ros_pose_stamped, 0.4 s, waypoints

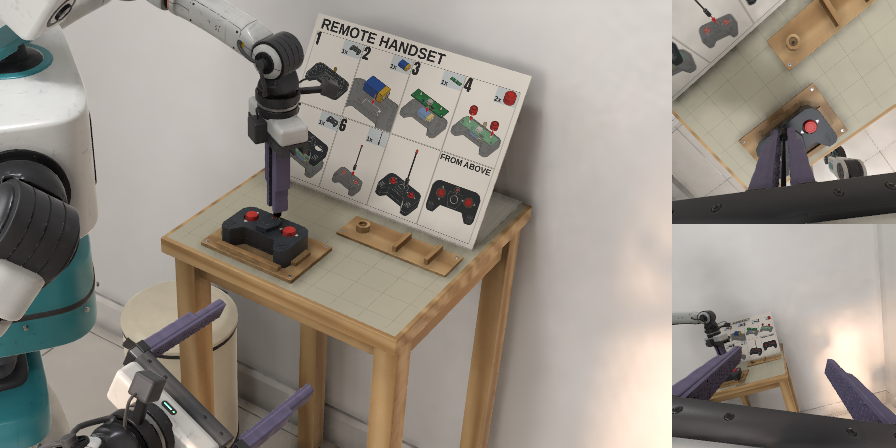R 274 -341 244, 82 56 -7, 50 -78 -38, 128. L 472 210 77, 1 0 -100, 12 -99 0, 12. Base. Camera 1 -1267 1051, 30 78 -55, 94 -34 4
right_pose: {position: {x: 0.2737, y: -0.3413, z: 0.2441}, orientation: {x: -0.728, y: -0.075, z: -0.600, w: 0.325}}
right_gripper: {position: 0.1280}
left_pose: {position: {x: 0.4718, y: 0.2104, z: 0.0773}, orientation: {x: 0.998, y: 0.059, z: 0.003, w: 0.001}}
left_gripper: {position: 0.0116}
base: {forward: 0.0000, left: 0.0000, turn_left: 0.000}

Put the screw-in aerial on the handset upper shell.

right_pose: {position: {x: 0.2742, y: -0.3412, z: 0.2439}, orientation: {x: -0.728, y: -0.074, z: -0.600, w: 0.325}}
left_pose: {position: {x: 0.4718, y: 0.2104, z: 0.0713}, orientation: {x: 0.999, y: 0.054, z: 0.002, w: -0.003}}
left_gripper: {position: 0.0004}
base: {forward: -0.0001, left: 0.0000, turn_left: 0.000}
